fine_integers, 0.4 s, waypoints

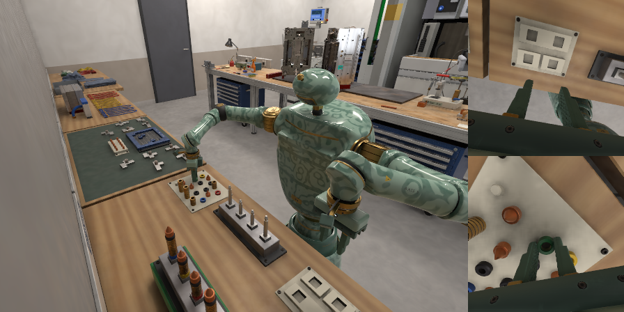R 452 -404 16, 1 0 -100, -56 -83 -1, 25. L 424 339 209, 0 -1 -100, 1 -100 1, 40. Base. Camera 865 565 700, -49 -73 -48, -82 57 -2
45152,-40377,1581,-29984,9276,-188,2479,42371,33901,20868,31319,110,-34,4032,0,0,0

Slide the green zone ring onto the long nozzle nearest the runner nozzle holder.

44858,-26859,9761,-29977,9280,-204,0,42374,33890,20846,31318,111,-34,4032,5,2,0
